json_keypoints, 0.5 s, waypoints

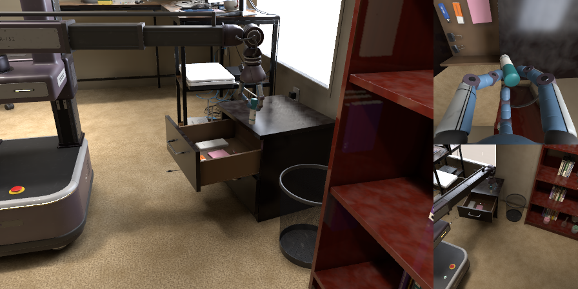R 187 894 265, -2 7 -100, 34 94 6, 34, tips 0 -13 146, 23 16 150, -29 17 147. Camera 1337 480 675, -88 21 -43, 23 97 1
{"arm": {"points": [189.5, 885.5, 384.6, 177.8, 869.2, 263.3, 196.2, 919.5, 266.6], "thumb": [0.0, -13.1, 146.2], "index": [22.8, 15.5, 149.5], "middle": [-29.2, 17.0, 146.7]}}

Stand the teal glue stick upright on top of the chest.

{"arm": {"points": [153.2, 954.8, 385.4, 141.5, 951.8, 264.4, 154.9, 988.2, 268.5], "thumb": [0.0, -8.3, 144.1], "index": [18.1, 10.1, 147.6], "middle": [-28.9, 17.3, 146.5]}}
